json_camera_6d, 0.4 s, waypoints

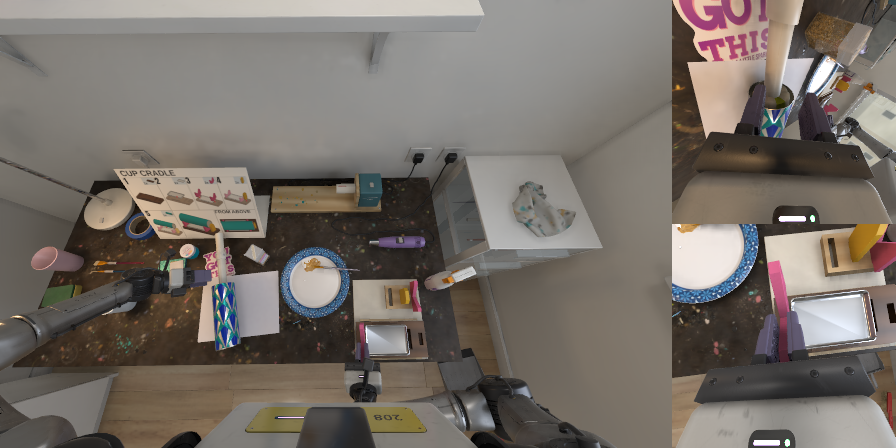R 79 374 664, 9 -49 87, 99 -6 -14, 11. L -445 184 761, 71 6 70, 65 -44 -62, 43. Base. Head 0 69. Camera 864, 0 -36 -93
{"right": {"position": [0.079, 0.374, 0.664], "rotation": [-0.124, -0.870, -0.478, 0.988, -0.063, -0.142], "gripper": 0.011}, "left": {"position": [-0.445, 0.184, 0.761], "rotation": [-0.263, -0.898, 0.353, 0.649, -0.435, -0.624], "gripper": 0.043}, "base": [0.000, 0.000, 0.000], "head": [0.000, 1.199]}

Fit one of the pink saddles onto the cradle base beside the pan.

{"right": {"position": [0.082, 0.380, 0.677], "rotation": [-0.117, -0.871, -0.477, 0.990, -0.062, -0.129], "gripper": 0.000}, "left": {"position": [-0.445, 0.184, 0.760], "rotation": [-0.264, -0.902, 0.341, 0.652, -0.428, -0.626], "gripper": 0.043}, "base": [0.000, 0.000, 0.000], "head": [-0.010, 1.198]}
